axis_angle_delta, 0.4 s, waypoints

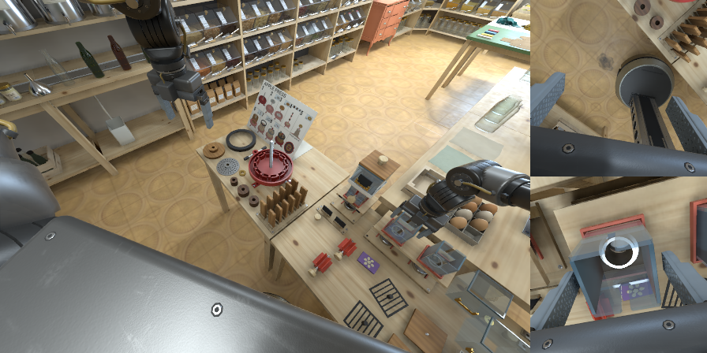R 562 -369 161, 0 0 -100, -53 -85 0, 90. L 472 361 508, 0 0 -100, 0 -100 0, 110. Base. Camera 121 24 832, 57 20 -80, 33 -94 0

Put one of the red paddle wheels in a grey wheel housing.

right position: -0.2 0.2 3.1; rotation: -0.75 0.66 -0.02 0.1
left position: 0.0 0.0 0.0
base: 0.0 0.0 0.0
